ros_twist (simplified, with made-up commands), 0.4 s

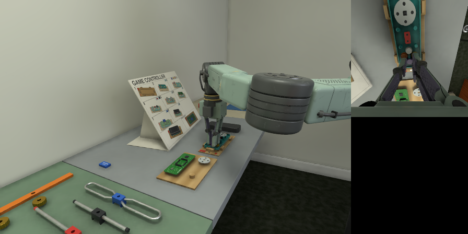R 627 -156 39, 0 0 -100, -87 50 0, 13. Base. Camera 657 561 342, 14 -95 -28, -99 -13 -4

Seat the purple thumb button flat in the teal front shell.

twist: {linear: {x: 0.000, y: 0.000, z: 0.000}, angular: {x: 0.00, y: 0.00, z: 0.00}}
gripper: {position: 0.028}
cmd_vel: {linear: {x: 0.000, y: 0.000}, angular: {z: 0.000}}
